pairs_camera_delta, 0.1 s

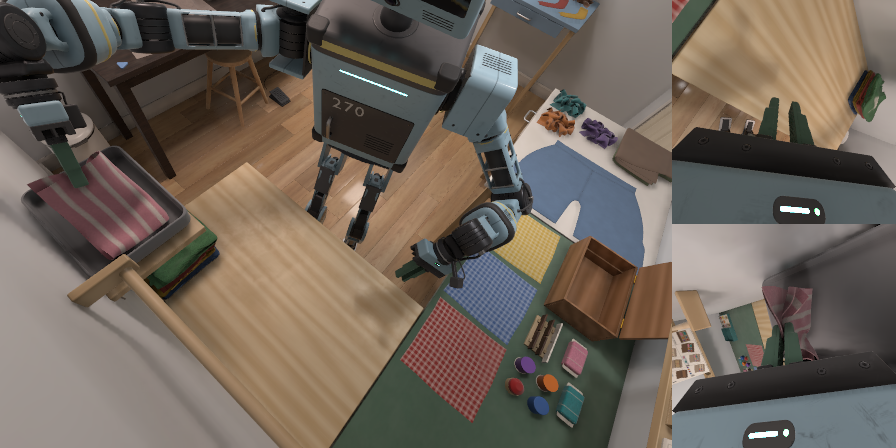R -437 -76 515, 12 88 47, -71 -25 66, 4. L 183 139 833, -66 52 54, -75 -49 -45, 16. Base. Camera 1709, 14 -46 -87

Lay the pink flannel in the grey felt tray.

R: position x=-12 y=-3 z=+14 rotation rx=-1.8 ry=+2.0 rz=-1.3 grip=-2 | L: position x=+0 y=+0 z=+0
